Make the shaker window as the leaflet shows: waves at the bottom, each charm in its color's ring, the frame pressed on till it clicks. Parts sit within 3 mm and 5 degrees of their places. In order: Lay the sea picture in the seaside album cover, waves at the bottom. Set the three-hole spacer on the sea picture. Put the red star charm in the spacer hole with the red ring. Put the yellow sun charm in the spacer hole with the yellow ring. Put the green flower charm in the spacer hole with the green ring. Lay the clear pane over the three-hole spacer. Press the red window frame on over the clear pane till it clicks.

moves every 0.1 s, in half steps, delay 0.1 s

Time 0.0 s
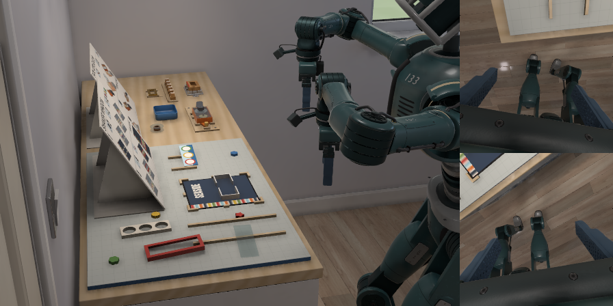C524 R550655686500600501512499599110e589612749 L553667597500600501512499599110e559613522

hold
B502498498
B508493493
B515486485
B522480478
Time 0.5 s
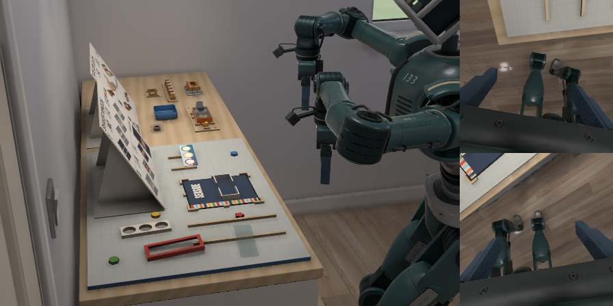C524 R549654689499600501514499599110e589612750 L550666600500600501513499599110e557613524

B529474472
B533470468
B536467465
B537465464
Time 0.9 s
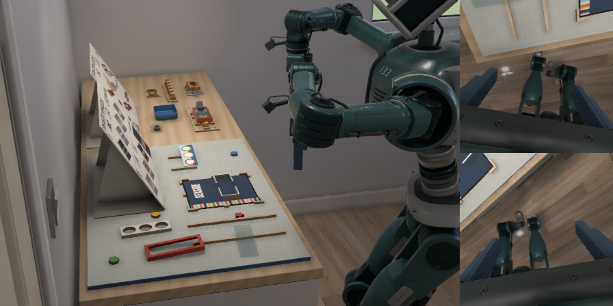C524 R544654711500600501522499597110e589612766 L537667621500600501522499598110e538613543

B538465463
B536467464
B533470467
B528473472
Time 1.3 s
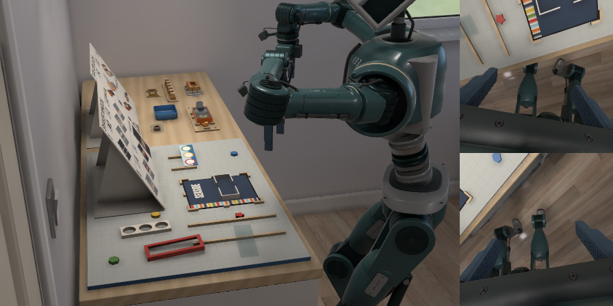C524 R540655738500600501533500594110e591612788 L523667650500600501533499594110e515613572

B523479478
B516485484
B509492491
hold
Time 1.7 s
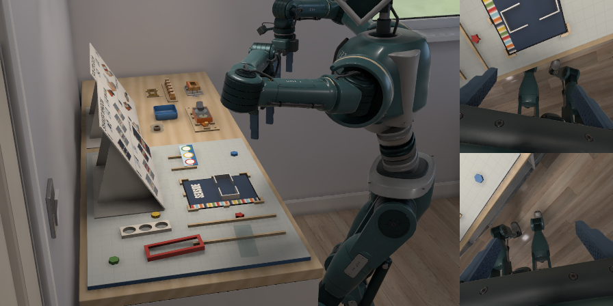C524 R539655754500600500539500592110e593612802 L517667667500600501539499592110e503613592

hold
hold
hold
hold
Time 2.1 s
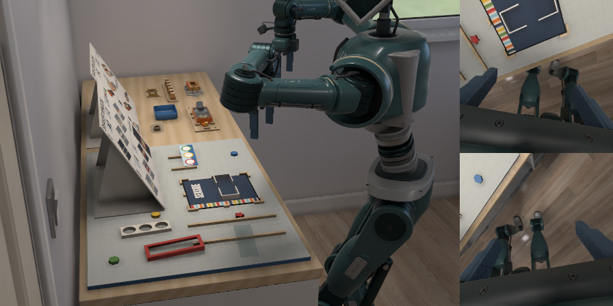C524 R539654753500600501539499592110e594612803 L517667667500600501539499592110e502613593

L480512521499478498460
L460526541499454498460
L443538558499438498460
L433544566499426498463
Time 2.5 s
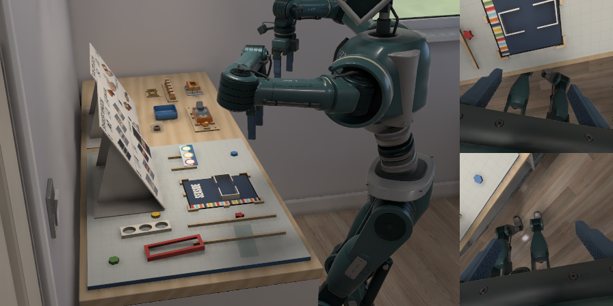C524 R539654754500600501539499592110e594612803 L511670673501600501517499599092e500614597

L430546570500422496500e481514561
L429546572501422497500
L429546572502420499500
L429546572504420499500
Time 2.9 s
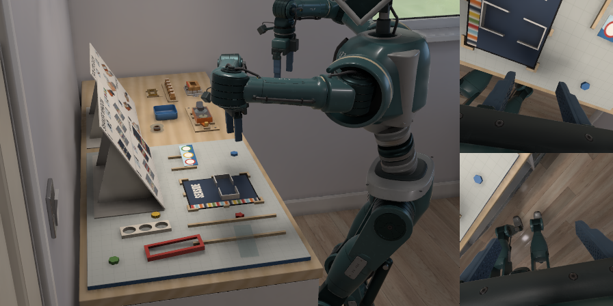C524 R539654754500600501539499592110e594612803 L495680688504600501459501591060e496617611

L429546572506422498500
L428546575506422498500
L428544575504420499500
L428544575504420500500
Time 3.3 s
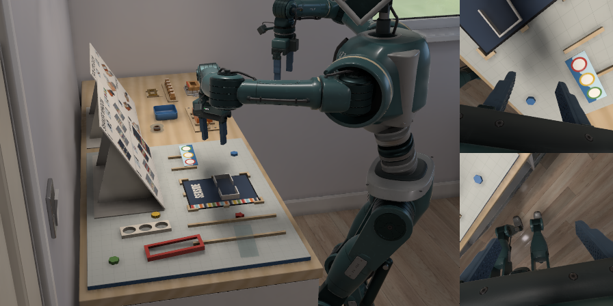C524 R539654754500600501539499592110e594612803 L480691704505600506414501551060e494624626

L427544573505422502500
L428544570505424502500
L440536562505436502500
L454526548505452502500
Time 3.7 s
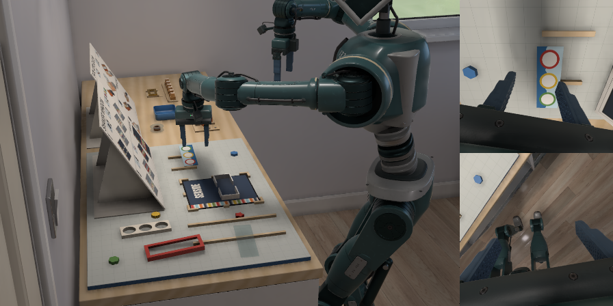C524 R539654754500600501539499592110e594612803 L464701719501599510400501496060e497632646

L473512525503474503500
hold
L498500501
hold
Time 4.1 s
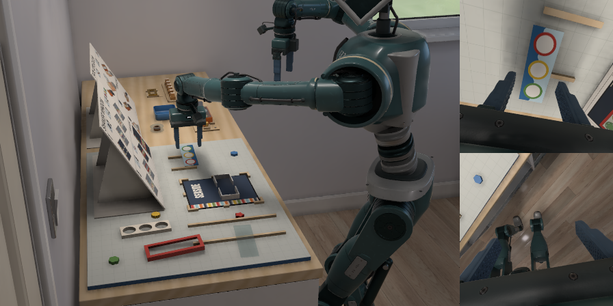C524 R539654754500600501539499592110e594612803 L460703723498599511402500479060e500635655

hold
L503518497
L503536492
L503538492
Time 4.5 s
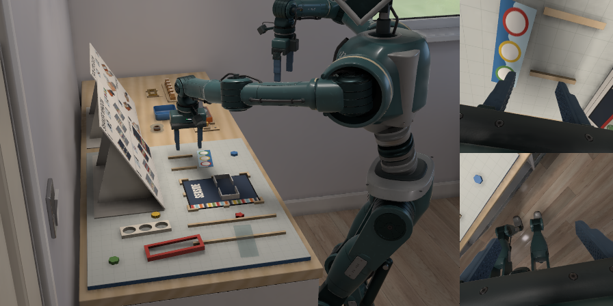C524 R539654754500600501539499592110e594612803 L460706723498599512402500479060e500636655

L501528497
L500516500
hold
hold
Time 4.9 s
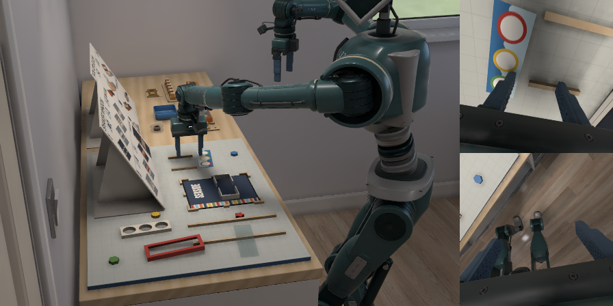C524 R539654754500600501539499592110e594612803 L460711722497599512402500479060e501639655

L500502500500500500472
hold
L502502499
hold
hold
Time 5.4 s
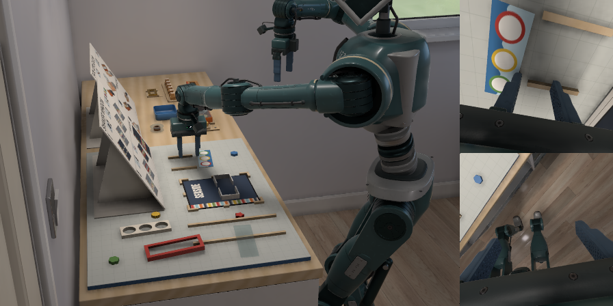C524 R539655754500600501539499592110e594612803 L460711722497599512402499479039e501639654

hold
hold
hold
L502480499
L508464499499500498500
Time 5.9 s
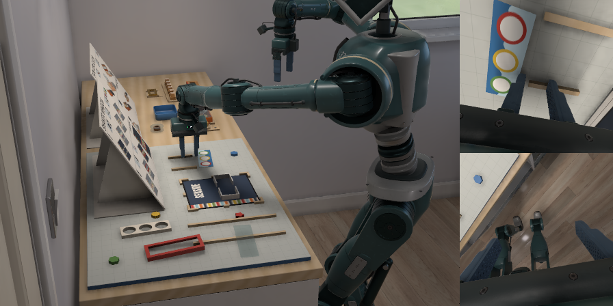C524 R539654754500600501539499592110e594612803 L460711722497599512402500479032e501639654

L529472493491506499500
L553494488484512498528
L555504487484512498500e497486499
L543506490489508498500e498488505
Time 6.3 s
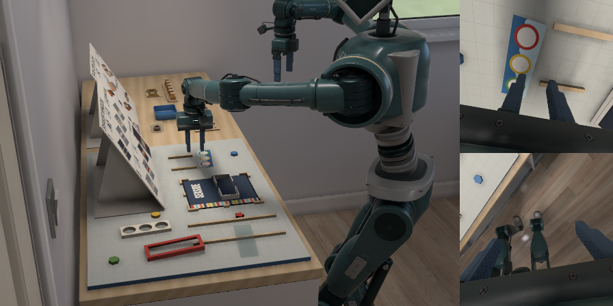C524 R539654754500600501539499592110e594612803 L467706721499600506401500484032e499635652

L524506495493504498500
hold
hold
hold
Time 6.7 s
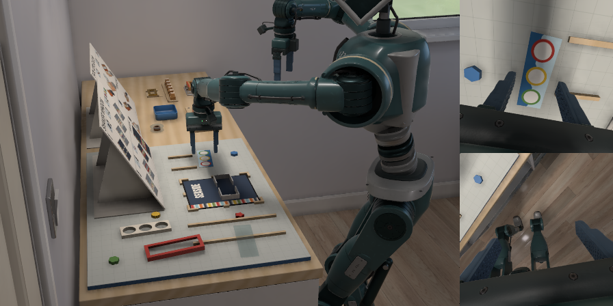C524 R539654754500600501539499592110e594612803 L473707720500600500401500488060e499633652

hold
hold
L501512502
L501526502
L500528500
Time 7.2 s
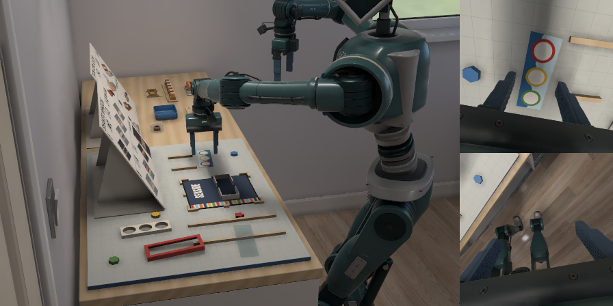C524 R539654754500600501539499592110e594612803 L473709720500600500401500488060e499634653

L500522500
L500512500
L500504500
L500502500500502500472
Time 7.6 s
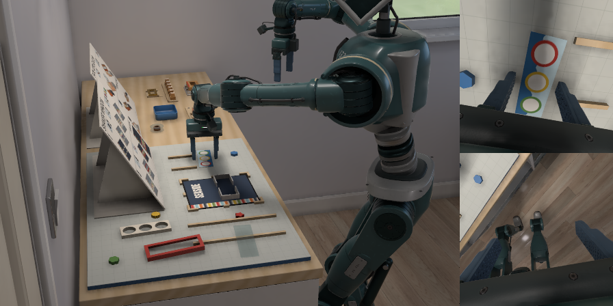C524 R539654754500600501539499592110e594612803 L473713720500600500401500488060e500636654

hold
L497502499500500500500
hold
hold
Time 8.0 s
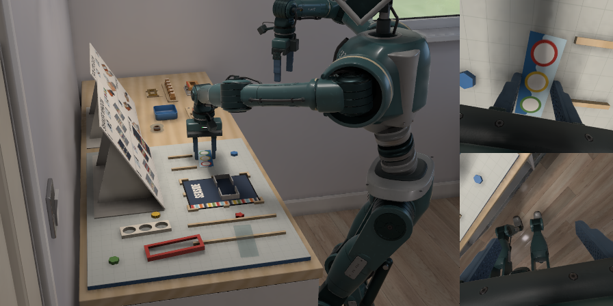C524 R539654754500600501539499592110e594612803 L473713720500600500401500489044e500637654

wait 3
L502474493
L504448481500498500500
L515438449499496496500
L528448416500496494500
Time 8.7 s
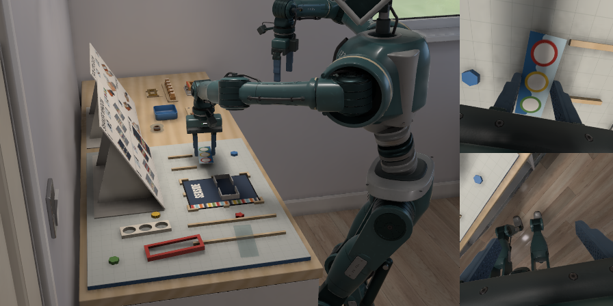C524 R539655754500600501539499592110e594612803 L473707718500600500401500488044e498633650

L535466396499496492500
L539482389496494491500
L538496387496494491500
L538504387499494492500
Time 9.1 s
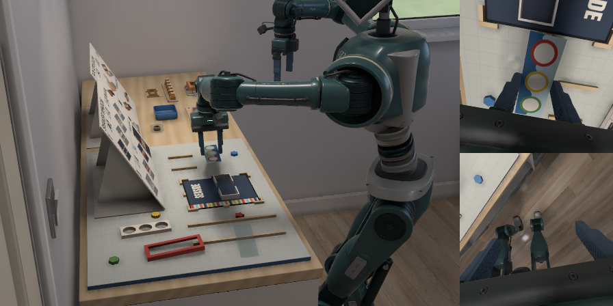C524 R539654754500600501539499592110e594612803 L480699697504600499401504484044e494626627

L537514389499496492500
L535522396497496493500
L529528418497496493500
L519526443
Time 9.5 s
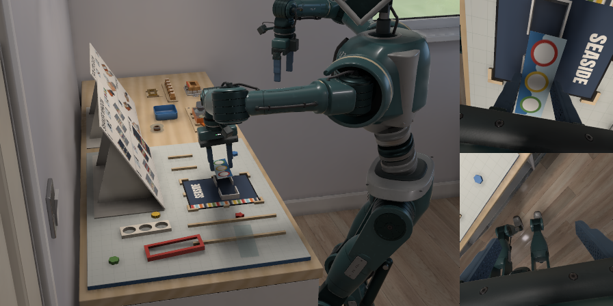C524 R539654754500600501539499592110e594612803 L488701674509600499402509481044e497626604

L510516470499498498500
hold
hold
hold
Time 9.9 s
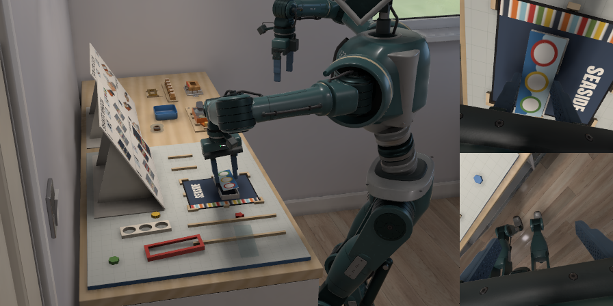C524 R539654754500600501539499592110e594612803 L491705666511599499403510479044e499628597

L500508500
L500516500
L500516500497500499500
L498510501
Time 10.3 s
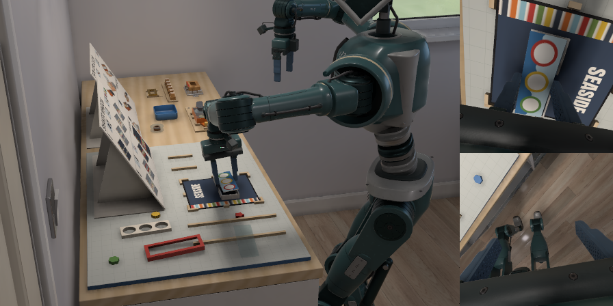C524 R539654754500600501539499592110e594612803 L491707666511599499403511479044e499628597

L497506503500500500500e498496505
L495502504
L494502502500500506500
L498504501502500512500
